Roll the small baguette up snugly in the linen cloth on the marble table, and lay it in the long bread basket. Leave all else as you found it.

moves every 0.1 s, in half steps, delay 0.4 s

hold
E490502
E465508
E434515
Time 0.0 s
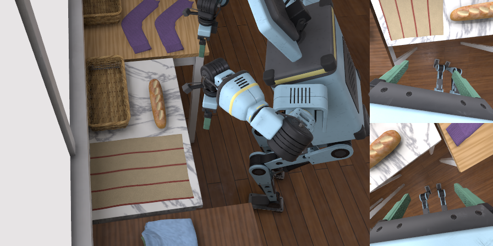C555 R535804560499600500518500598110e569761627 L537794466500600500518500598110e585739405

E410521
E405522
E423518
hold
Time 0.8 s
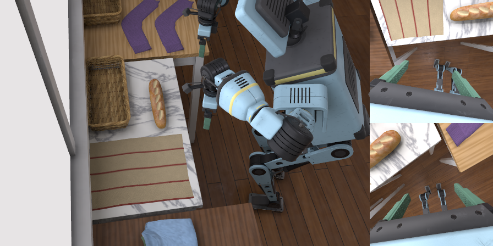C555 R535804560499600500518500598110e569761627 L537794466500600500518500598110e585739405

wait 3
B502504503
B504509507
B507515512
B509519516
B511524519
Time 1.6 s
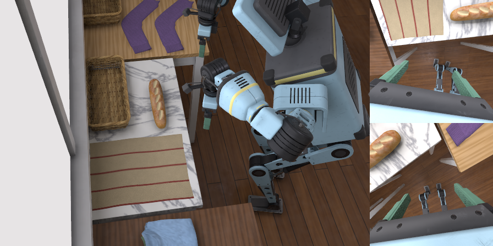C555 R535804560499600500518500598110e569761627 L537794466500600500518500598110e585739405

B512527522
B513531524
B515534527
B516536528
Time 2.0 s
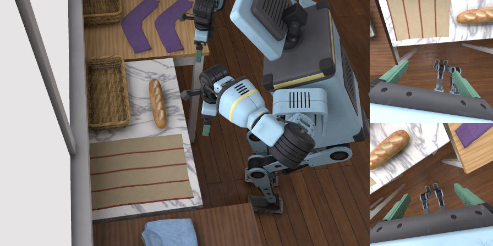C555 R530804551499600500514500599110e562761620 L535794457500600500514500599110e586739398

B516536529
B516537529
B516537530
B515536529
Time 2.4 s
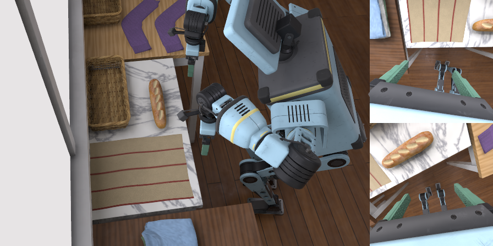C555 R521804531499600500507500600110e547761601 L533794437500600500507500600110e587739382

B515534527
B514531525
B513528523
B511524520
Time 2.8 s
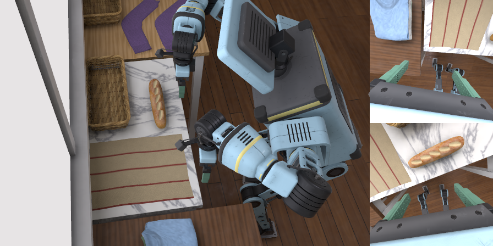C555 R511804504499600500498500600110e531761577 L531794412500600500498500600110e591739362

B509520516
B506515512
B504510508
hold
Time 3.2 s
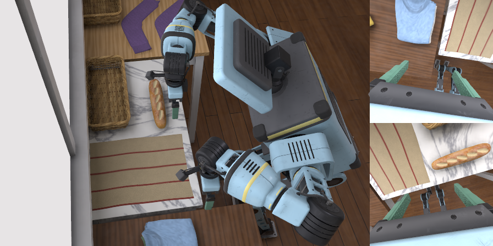C555 R505804481499600500490500600110e519761555 L532794391500600500491500600110e595739346

hold
hold
hold
hold
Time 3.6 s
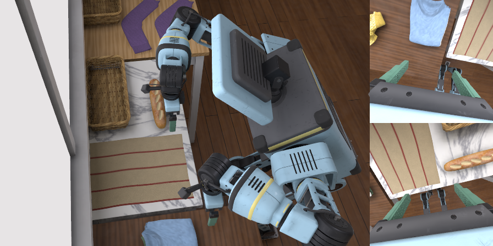C555 R503804469499600500486500599110e514761544 L533794380500600500487500599110e598739338

hold
hold
hold
hold
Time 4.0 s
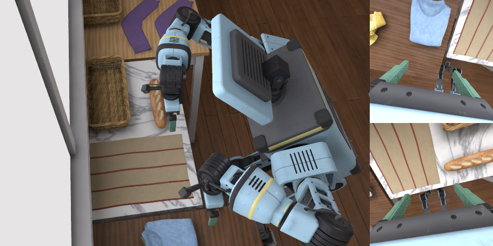C555 R503804469499600500486500599110e514761544 L533794380500600500487500599110e598739338

L502500496
L504500490
L504498484502498502500
L505498478504496504500e522510489
L509500472e528512489
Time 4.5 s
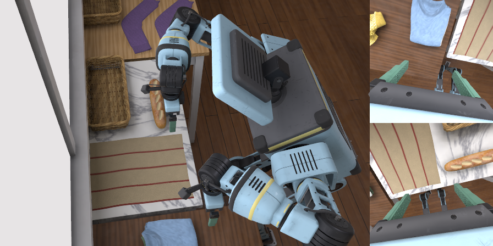C555 R503804469499600500486500599110e514761544 L533794380500600500487500599110e598739338

L511502470504498504500e530518485
L511502466506498504500e532526481
L513504464506498504500e534530479
L517508464508498504500e536534479
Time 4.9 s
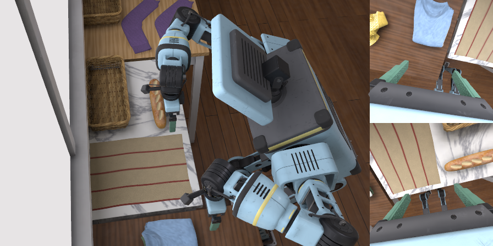C555 R503804469499600500486500599110e514761544 L534794376498600502485498599110e601741336

L517512464508500504500e536538479
L517516466510502504500e533548477
L515520470512502504500e529554477
L513524474512504506500e525560477
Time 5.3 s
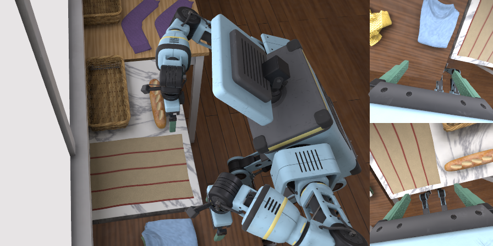C555 R503804469499600500486500599110e514761544 L537794369496600505484494598110e608747332

L512530480512508506500e522562479
L508534488514512506500e514570480
L502536496514514504500e502570482
L498538506514518506500e496574484
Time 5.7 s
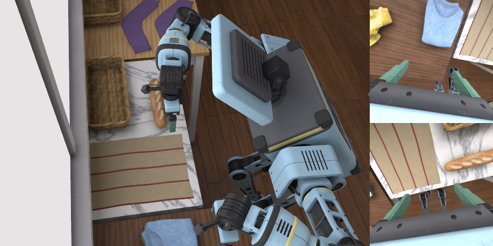C555 R503804469499600500486500599110e514761544 L540797362492599514485485598110e615757327

L492538514514522506500e486574486
L489536524514526506500e472570489
Re500502500 L483536532512528506500e462570493
L479532542510532508500e450566497
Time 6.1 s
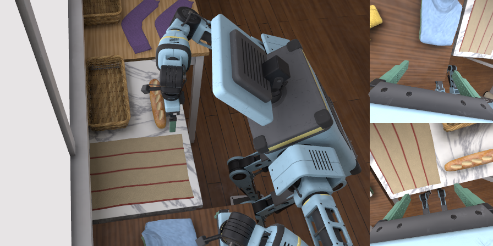C555 R503804469499600500486500599110e514761544 L542806359490596526495473596110e618772322

L475526551506536508500e444558499
L475522559504538508500e432552506
L473516563502540510500e428542510
L473514565502540510500e428530514
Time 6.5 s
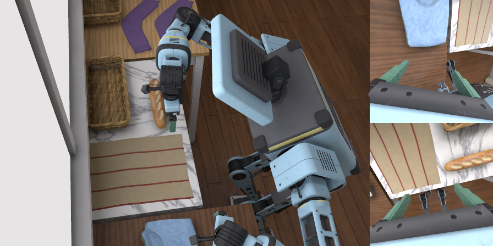C555 R503804469499600500486500599110e514762544 L539813365492592538516464592110e613788320

L476508567498542510500e422518518
L478504567494542510500e420508520
L480502566492542510500e421500524
L483498564490542510500e421492528
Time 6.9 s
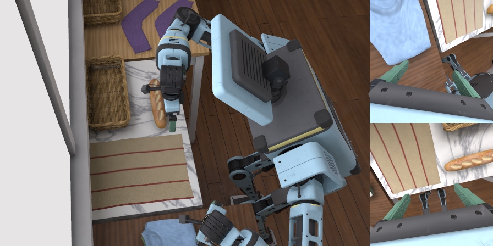C555 R503804469499600500486500599110e514762544 L534817376497591542541463583110e599799321

L485496558486540510500e427482528
L487496554484538510500e431476530
L489494550484536510500e439472529
L491494544484534510500e445468531
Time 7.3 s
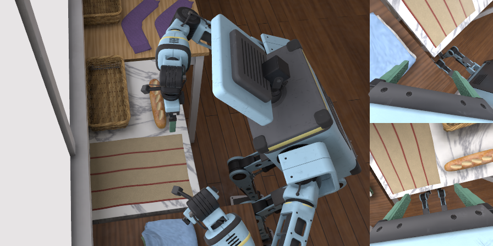C555 R503804469499600500486500599110e514762544 L529819392504592538570470565110e581802326

L495494538482530508500e451468529
L495496532482528508500e457466529
L495496528484524508500e463466529
L497494524484522506500e469468525
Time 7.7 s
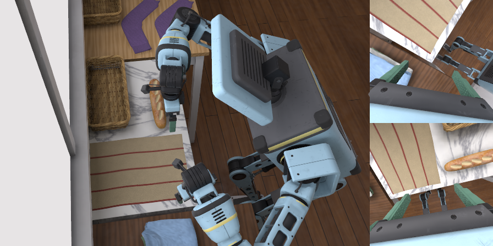C555 R503804469499600500486500599110e514762544 L526818402506596527586481547110e566797332

L498496518486520506500e473470527
L496496514488516506500e480470520
L498496512490512504500e484476516
L498496508492508502500e486482516
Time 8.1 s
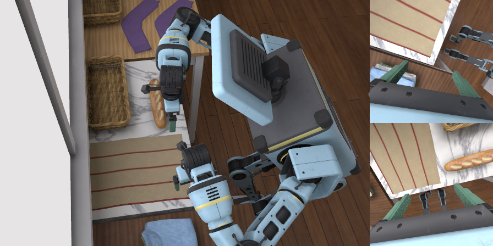C555 R503804469499600500486500599110e514762544 L525817410504599512596493528110e556789339

L500498506494506502500e490488512
L500500502496504502500
hold
hold
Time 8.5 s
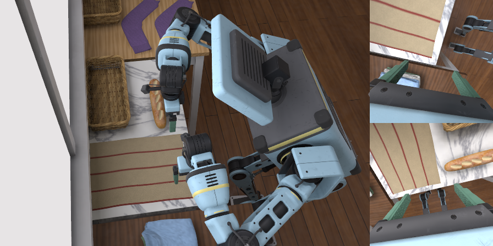C555 R503804469499600500486500599110e514762544 L525816413501600502599499517110e551783343

R498502506500506500500
R496506516500514500497
R493514528500526500500
R487520540500536500497
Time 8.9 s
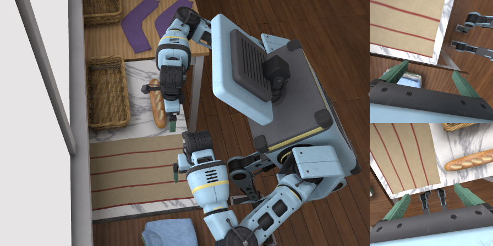C555 R503804469499600500486500599110e514761544 L524816414500600500599500514110e550782345

R483524552500546500500
R483526560500554500497
R481528564500560500500e519508560
R481530564500560500496e521506556
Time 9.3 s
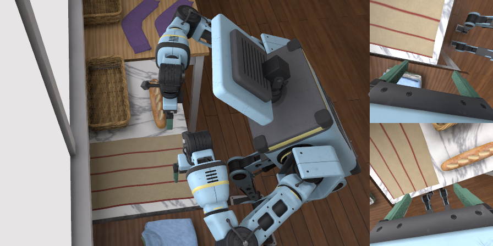C555 R501806473499600500501500600104e514762547 L524816414500600500599500514110e550782345

R481530564500560500500
R481530564500558500497
R481530564500558500500
R481528564500558500497
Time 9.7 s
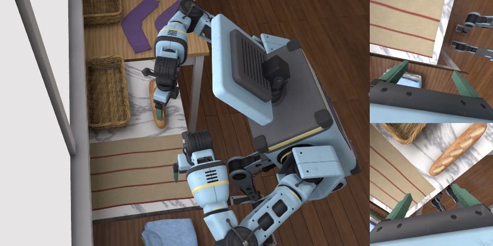C555 R498812487499600500541500591097e517765558 L524816414500600500599500514110e550782345

R481528564500560500500
R481530562500558500500e527510541
R485526554500550498500e523510533
R487520546502542500497e519512528
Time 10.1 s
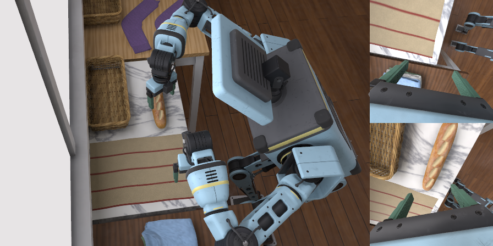C555 R494819501499600500576501564091e522768570 L524816414500600500599500514110e550782345

R491516532502530500500e512508518
R494510520500518500500
R496502508500508500500
hold
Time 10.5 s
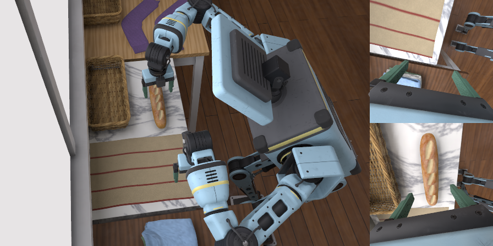C555 R491824512500600499595500533091e527771579 L524816414500600500599500514110e550782345

R500500500
hold
R500502500
R502510500
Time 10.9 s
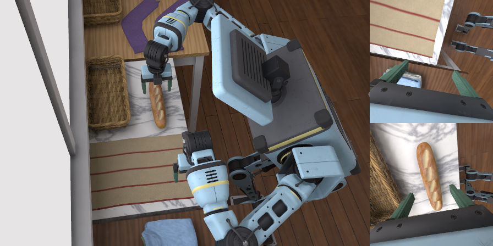C555 R489826517500600500599500517088e529773582 L524816414500600500599500514110e550782345

R502520500500502500500
R502534502
R502548502
R502556500
R502558500
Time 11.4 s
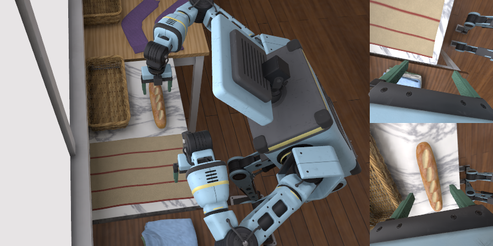C555 R489828517500600500599500517088e529773582 L524816414500600500599500514110e550782345

R502550500
R500538500
R500524500
R500514498
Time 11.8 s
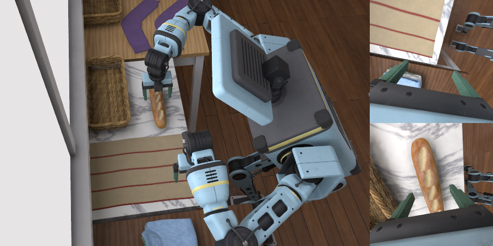C555 R490838517500600500599500516088e529777582 L524816414500600500599500514110e550782345

R500506498
hold
hold
R500500502500502500465
